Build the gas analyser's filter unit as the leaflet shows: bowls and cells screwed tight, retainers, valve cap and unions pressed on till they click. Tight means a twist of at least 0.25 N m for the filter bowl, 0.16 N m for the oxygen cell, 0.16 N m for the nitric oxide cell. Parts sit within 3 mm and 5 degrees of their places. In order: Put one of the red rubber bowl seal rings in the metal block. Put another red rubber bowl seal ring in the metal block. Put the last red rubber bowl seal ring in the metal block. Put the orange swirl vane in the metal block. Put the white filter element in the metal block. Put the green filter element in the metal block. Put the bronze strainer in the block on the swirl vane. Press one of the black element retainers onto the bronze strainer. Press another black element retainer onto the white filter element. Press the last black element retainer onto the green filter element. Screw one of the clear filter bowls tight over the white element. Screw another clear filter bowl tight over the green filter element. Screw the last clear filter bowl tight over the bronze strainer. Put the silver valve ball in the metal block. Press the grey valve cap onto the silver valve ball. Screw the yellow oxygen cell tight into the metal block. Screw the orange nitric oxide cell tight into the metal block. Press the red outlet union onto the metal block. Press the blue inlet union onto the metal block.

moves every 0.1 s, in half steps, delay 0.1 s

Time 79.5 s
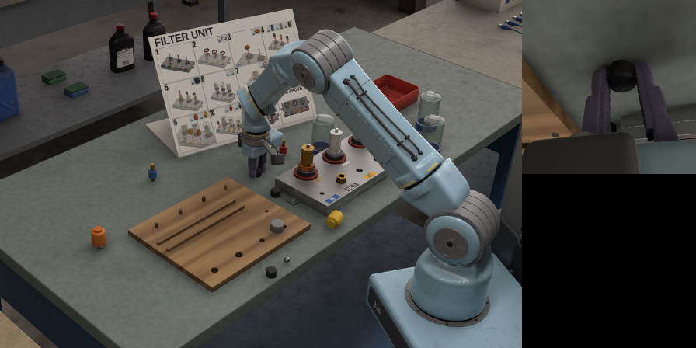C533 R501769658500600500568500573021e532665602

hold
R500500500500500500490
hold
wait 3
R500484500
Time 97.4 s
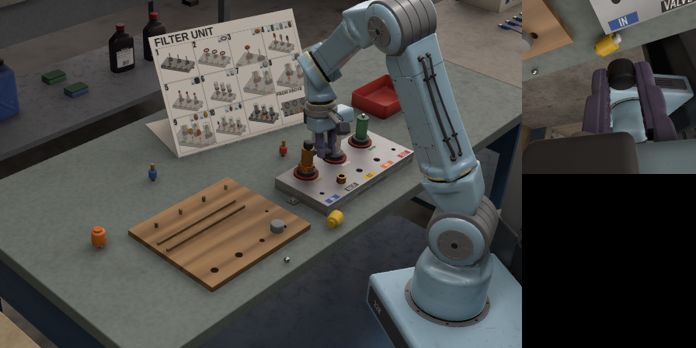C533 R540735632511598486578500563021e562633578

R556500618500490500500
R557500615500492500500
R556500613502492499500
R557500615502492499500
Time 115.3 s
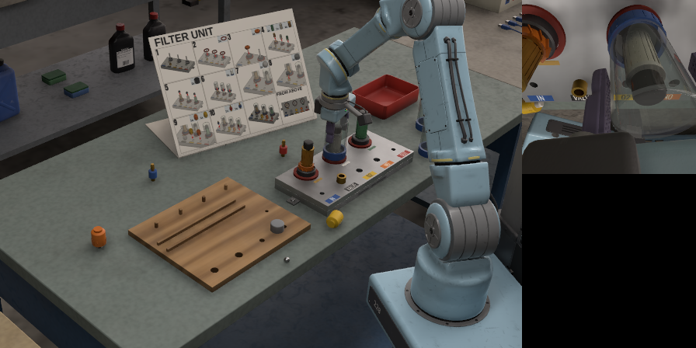C533 R546747665500600500542500591062e583643613

R527500498500392500500e544500508
R529500503499390498500e545504510
R527502509499390498500e543508515
R522502513500394500500e542510518
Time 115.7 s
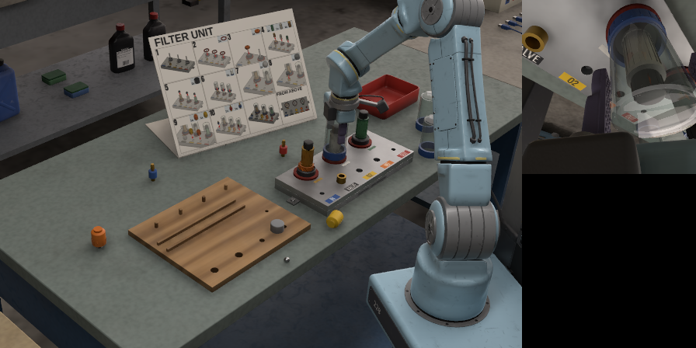C533 R552747664500600500462500593062e592643615

R519500516500394500500e542514520
R516500519499396498500
R512500523499396498500
R506502526499394498500e554534537
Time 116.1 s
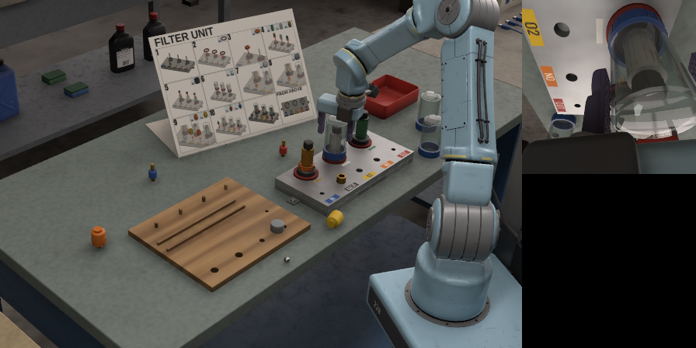C533 R556747668500600500407500538062e601646619

R503500525499402498500e563544544
R503500523500416500500e544538534
R495500515500438500496
R494500507500470500500
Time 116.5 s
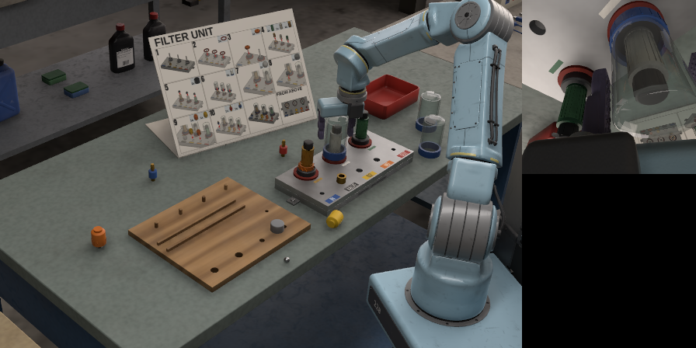C533 R557747673500600500404500471062e611653627

R494500500500492500482
hold
R499502496500514500500
R500502489500542500500
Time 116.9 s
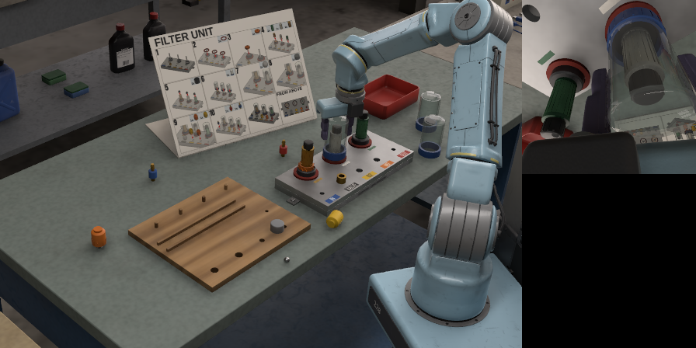C533 R556747673500600500407500464052e611654628

R500502483500570500500e474476478
R498502479500592500500e449460464
R495502476501602502500e444462462
R489500478501604502500
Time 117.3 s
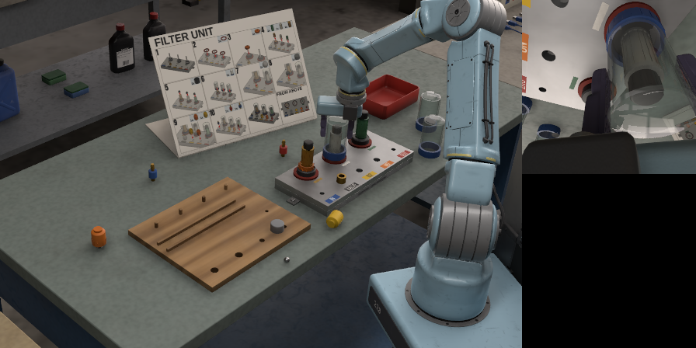C533 R556747670500600500402500519052e606649623

R486500480501606502500
R483500483501606502500
R478500487501606502500
R475500491501608502500
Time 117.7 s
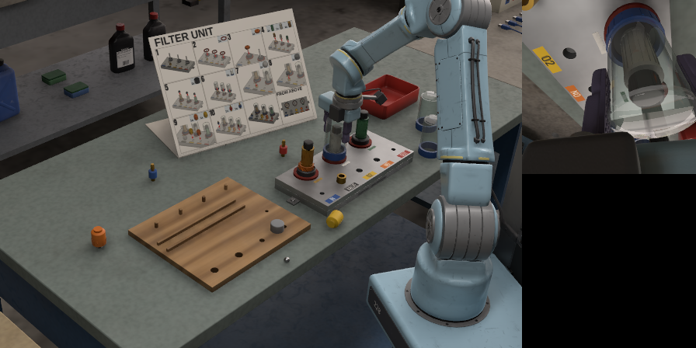C533 R553747666501600499444501583052e596644618

R474500495501610504500
R473500502503610503500
R474500506503610501500
R475500512503614501500e461502494
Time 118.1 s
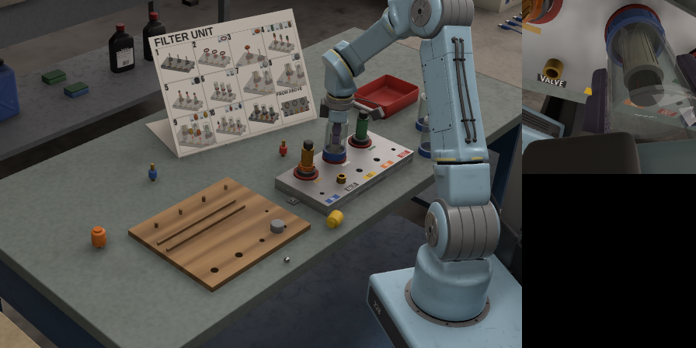C533 R548747665500600499523501597052e587643614

R479500517503610501500
R482500520503610501500
R486500525503612501500
R493500526503612501500
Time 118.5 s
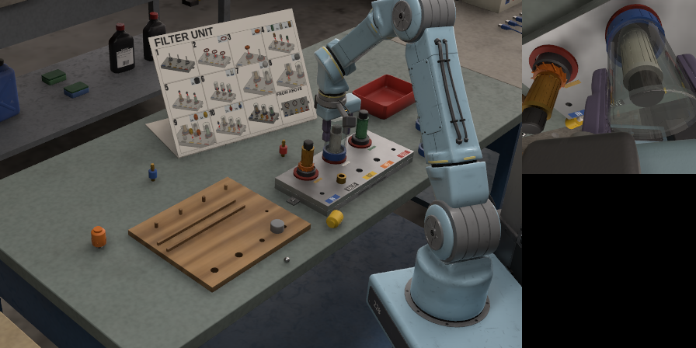C533 R544747668500600499588501548052e579644613

R498500527502610499500
R502500527502612499500
R508498525502612499500e474510500
R513498523500612500500
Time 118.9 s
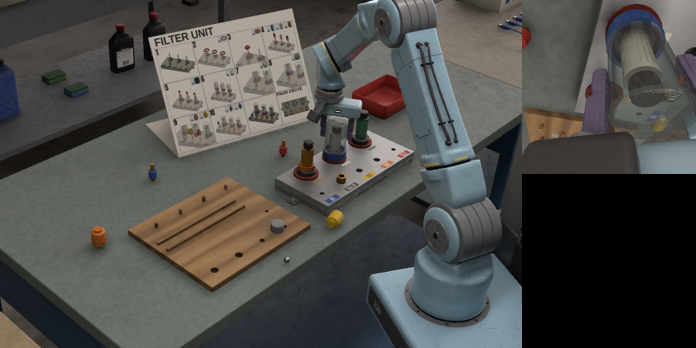C533 R543747673500600499595500467052e570646613

R516500519500608500500
R519500516500608500500
R522500513500610500500
R524500506500608500500
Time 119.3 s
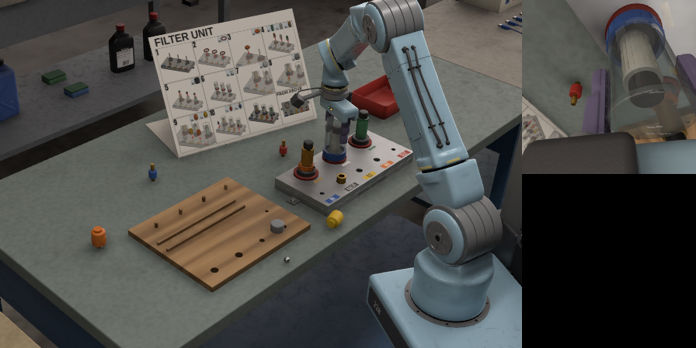C533 R547747677500600499540499409052e565648612

R524500501500612500500
R525500497500610500500e476502488
R522500491500610500500e475502486
R521500487500608500500e469504482
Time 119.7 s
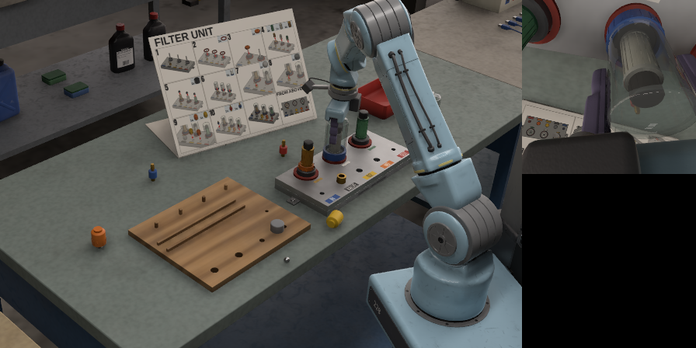C533 R552747677500600500460500409052e559649610

R517500484500606500500e467506481
R512500482500592500500e469506482
R507500486500572500500e474506484
R503500492500540500500e486504493
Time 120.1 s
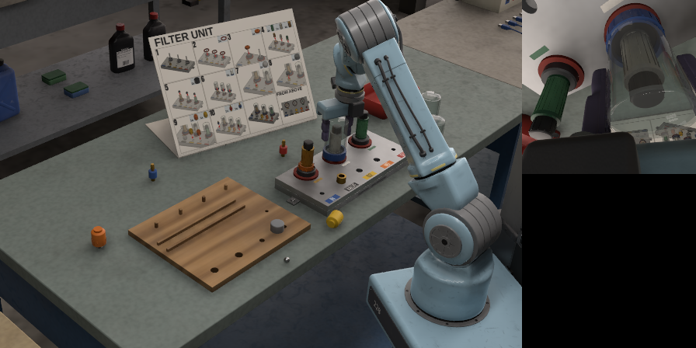C533 R555747674500600500409500460052e552650606

R501500497500512500500
hold
hold
R500500500500500500514
R503498501500500500511
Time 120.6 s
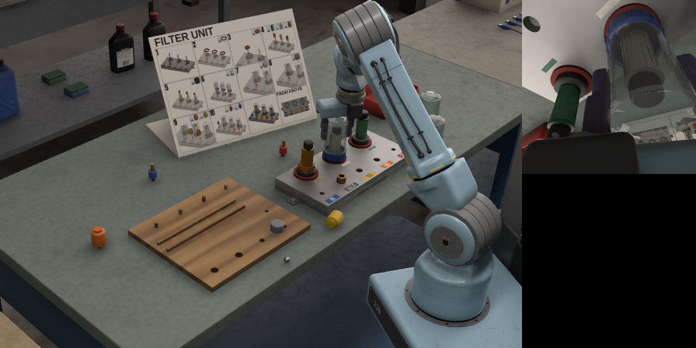C533 R556747673500600500405500470052e550651605

R503498503500498500500
R503500503500492500500
R499500507500468500500
R494500513500442500500
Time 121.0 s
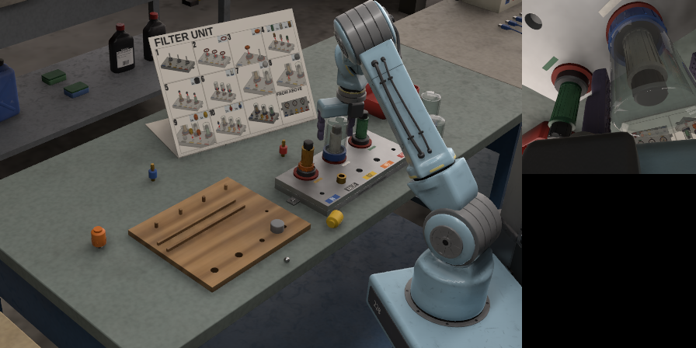C533 R556747674500600500405500468063e551651605

R490500517500416500500
R484500519500398500500
R479498517500392500500
R475498512499390498500e533494517
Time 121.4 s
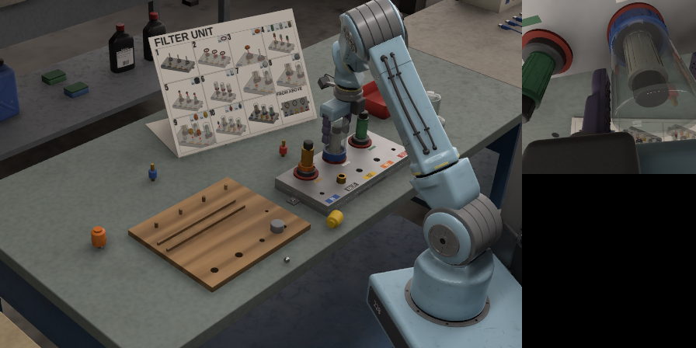C533 R554747677500600500439500421063e556650609

R472498505502390499500
R474500500500392500500
R474500493499390498500
R475500491500390500500
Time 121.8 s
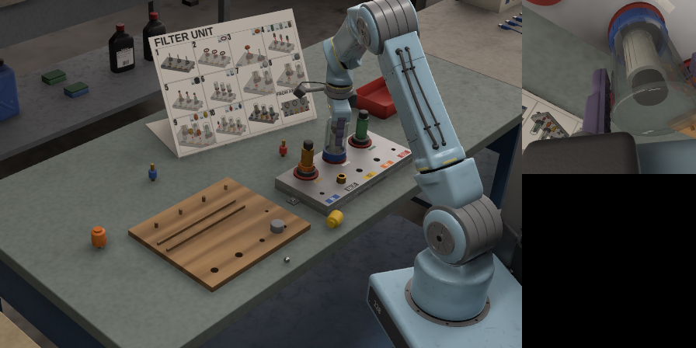C533 R548747678500600500517500401063e563649612

R477498486500390500500
R482500481499392498500
R487502477499392498500e531490503
R491500473500390500500e538488502
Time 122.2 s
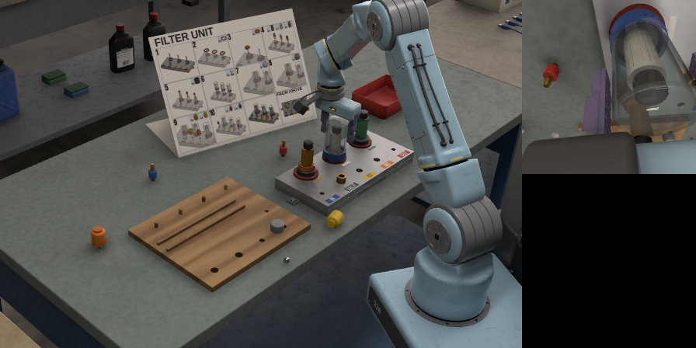C533 R543747675500600500584500446063e567647613

R496498474500390500500e536488498
R500500472500390500500
R507502475500392500500
R514500477502390499500
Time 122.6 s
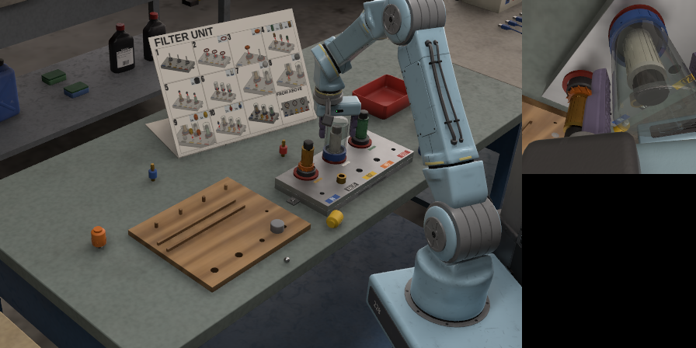C533 R542747669500600500597500526063e575645613

R517500478501388497500
R520500481499390498500
R523500488499390498500e547496509
R527500493499392498500
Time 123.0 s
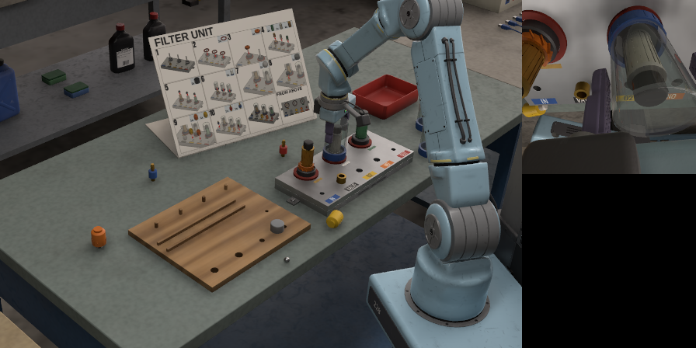C533 R546747665500600500546500589063e583643613

R528500500499390498500
R527500502499390498500
R525500509500392500500
R521502515500394500500
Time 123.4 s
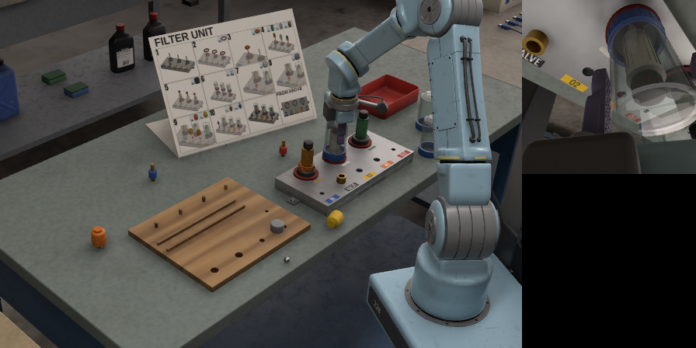C533 R552747664501600500465500594063e592643615

R518502519499394498500e544518523
R514500520499396498500e543522526
R512500523499398498500e543526528
R506500526499398498500e557540540
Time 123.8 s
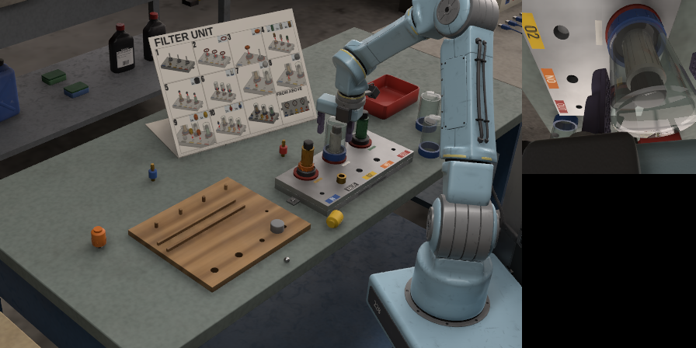C533 R556747668500600500408500540063e602646620

R502500525499406498500e555544540
R500500522497420499496
R494500511500450500500
R493500503500480500482
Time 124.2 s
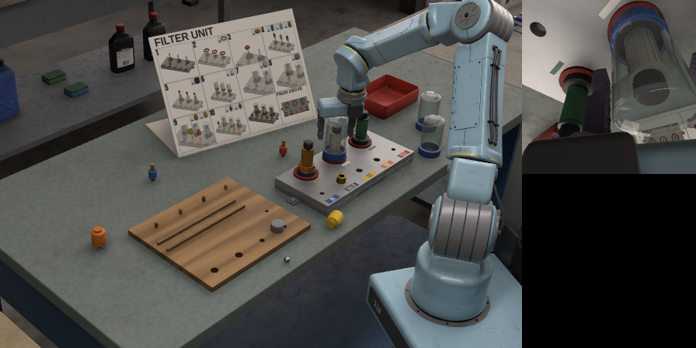C533 R557747673500600500404500472062e611654628

hold
R497500499500502500500
R500500494500522500500
R500502489500552500500
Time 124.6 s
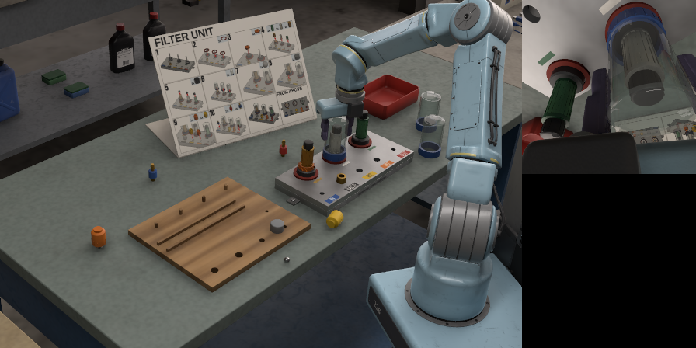C533 R556747673500600500407500463052e611655628

R499502481501578502500e466470475
R497502477501594502500e446458461
R493500477501602502500
R489500478503606501500
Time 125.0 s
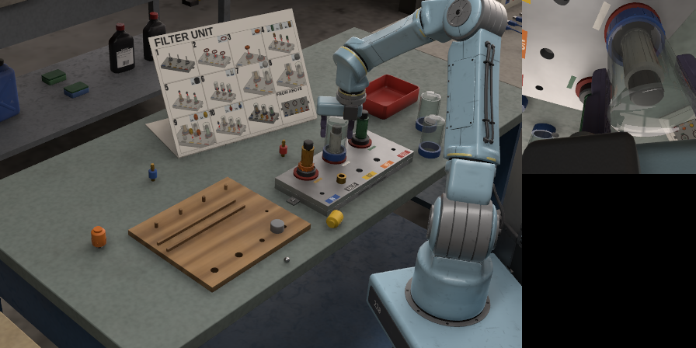C533 R556747670500600499401500515052e605649623

R484500481503606501500
R481500484503606501500
R478500489503606501500
R475500493503610501500
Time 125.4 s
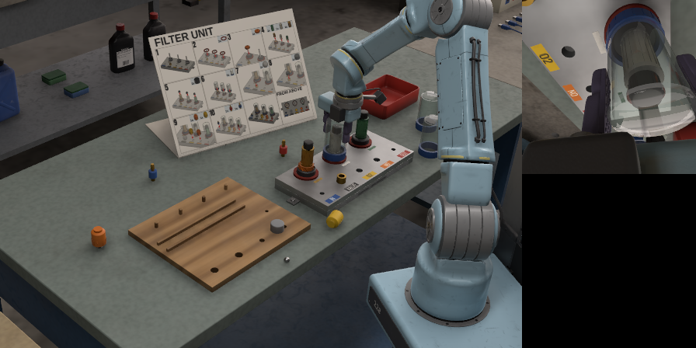C533 R553747666500600499441501581052e596644618

R473500498503610501500
R473500502503612501500
R475500508503610501500e462500491
R477500513503610501500
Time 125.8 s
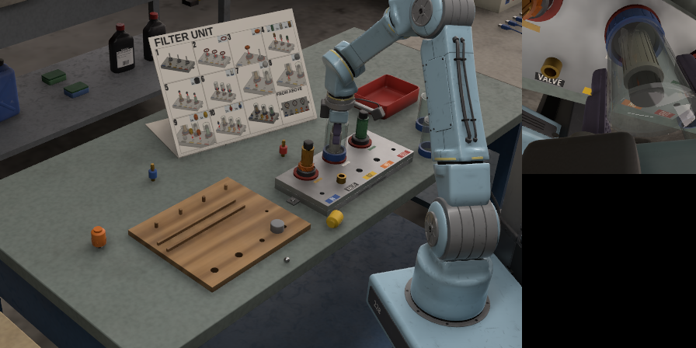C533 R548747665500600499519501598052e586643614

R481500516503612501500
R485500521502612499500
R488500524502610499500
R493498525500608500500
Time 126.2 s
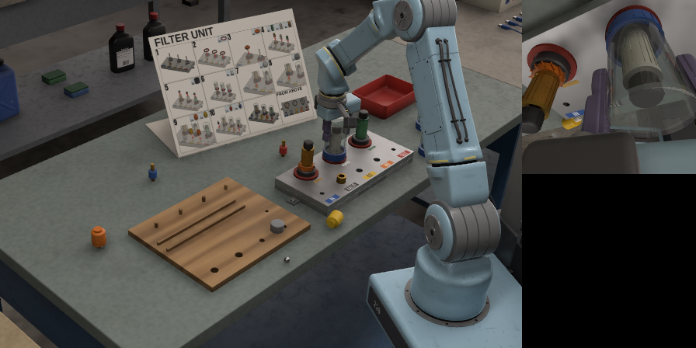C533 R544747668500600500586501551052e578644613

R500498526500608500500
R503498525500610500500e473510502
R510498524500610500500
R513498521500608500500
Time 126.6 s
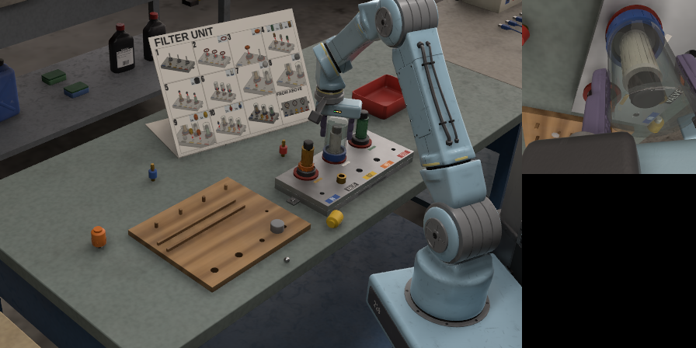C533 R543747673500600500596500471052e570646613

R518498519501610502500
R521500515501612502500
R523500510501610502500
R524500506501610502500
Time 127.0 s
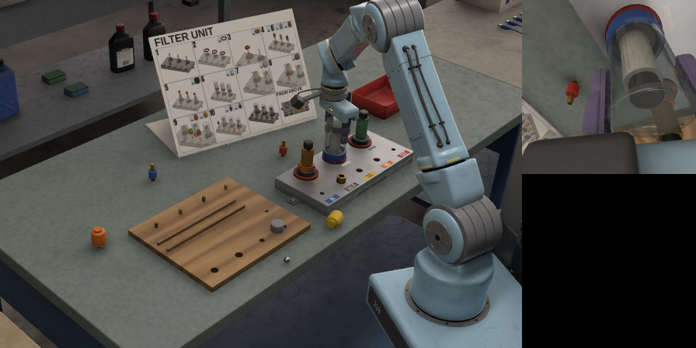C533 R547747677500600500544499410052e564648612

R523500499501610502500e478502489
R524500495500608500500e480502487
R522500489500608500500
R520500486500610500500
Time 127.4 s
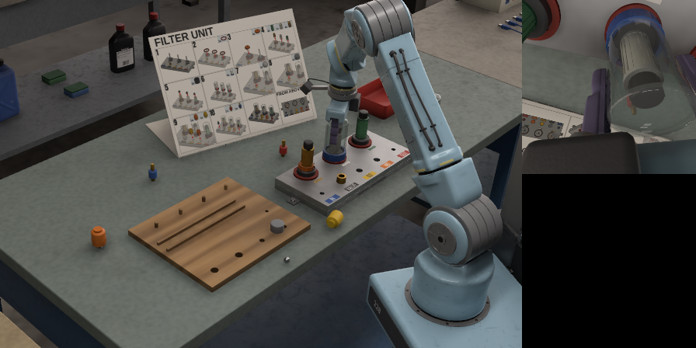C533 R552747677500600500463500407052e559649610

R515500483500604500500
R510500483500588500500
R506500487500562500500
R502500495500532500500
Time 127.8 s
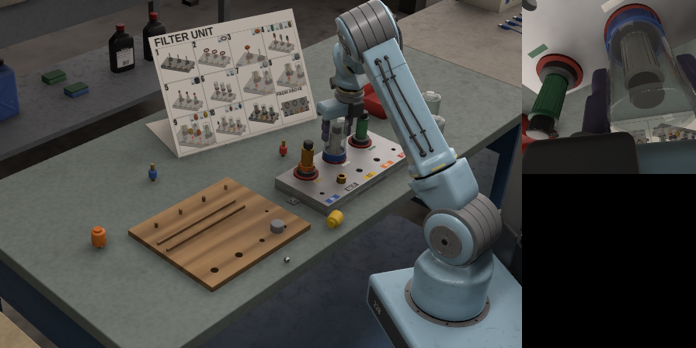C533 R555747674500600500410500457052e552651606

hold
hold
R502500499500506500514
R503498501500506500510
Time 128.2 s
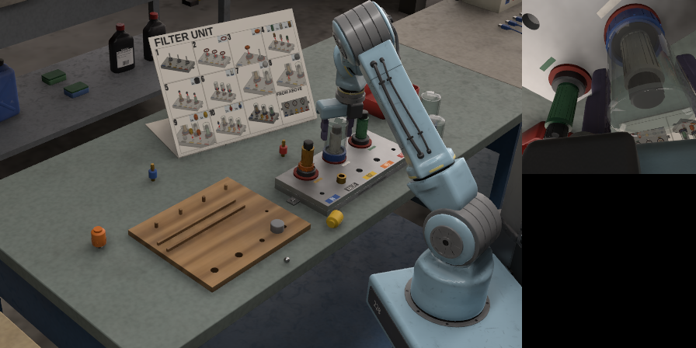C533 R556747673500600500405500467052e550651605

hold
hold
hold
R502500499
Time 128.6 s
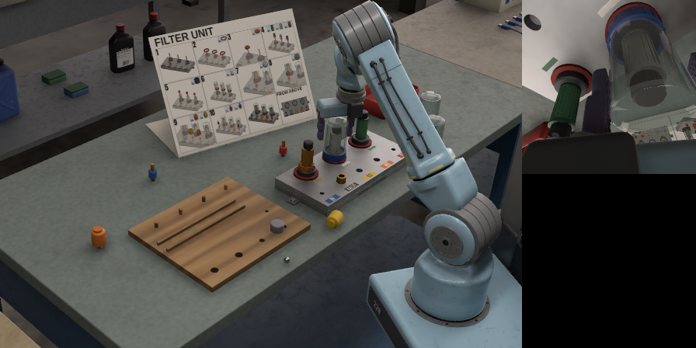C533 R556747673500600500405500470062e550651605

hold
R500500500
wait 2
R500482500
R500462500
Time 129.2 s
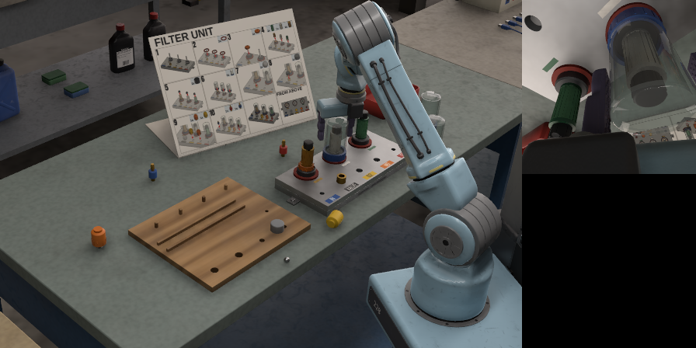C533 R556747673500600500405500470062e550651605

R502438499e522472478
R504428500500496500504
R516446509500484500500
R531478518500466500500
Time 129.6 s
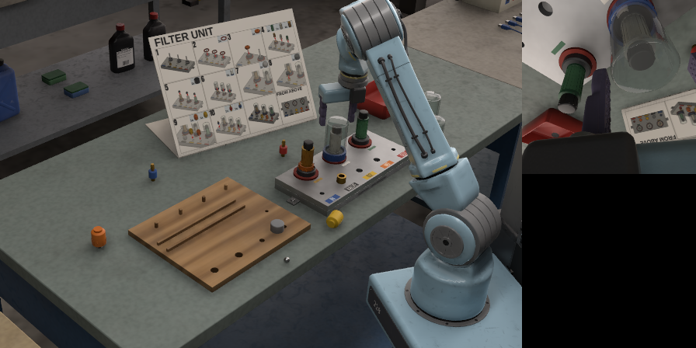C533 R556735674500600500405500469062e554646601

R555496534499440498500
R576498545499418498500
R581500547500408500500
R581500545500406500500
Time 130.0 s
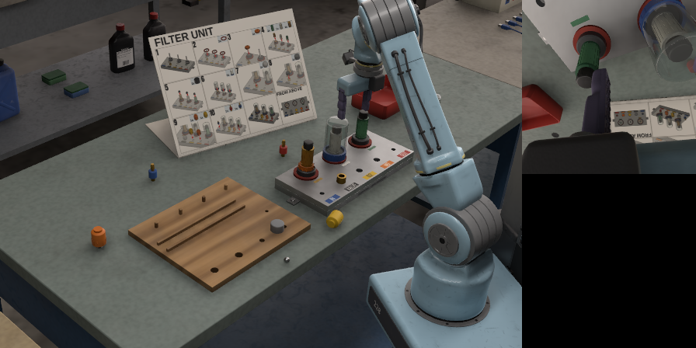C533 R567732680500600500426500433066e563645607

R578498540500408500500
R577500536499406498500
R573500531499406498500e568504529
R573500527500406500500
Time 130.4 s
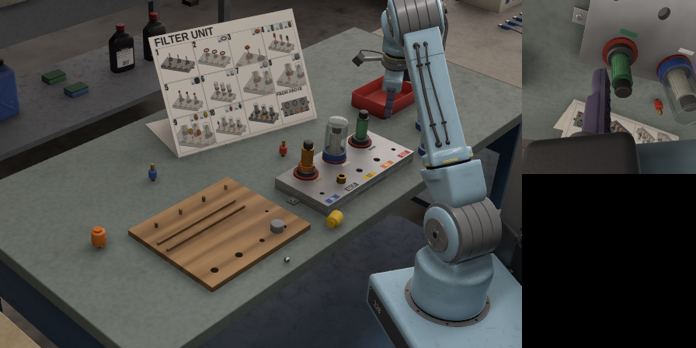C533 R584732690500600500487500401066e577646615

R574514524500410500500
R568532518500416500500
R548542513499438498500
R530538505502464499500
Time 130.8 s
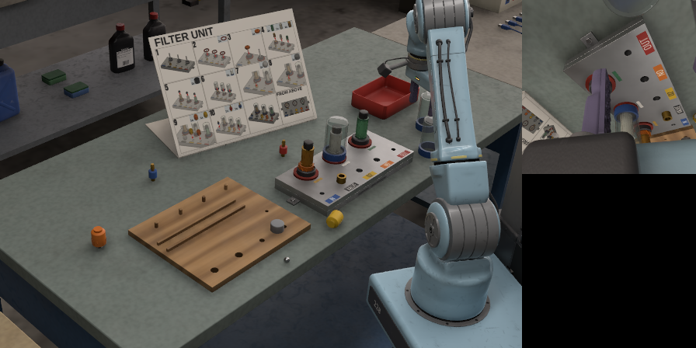C533 R600736695500600500552500415066e591648622

R512524502502484499500
hold
hold
R500500500500500500500
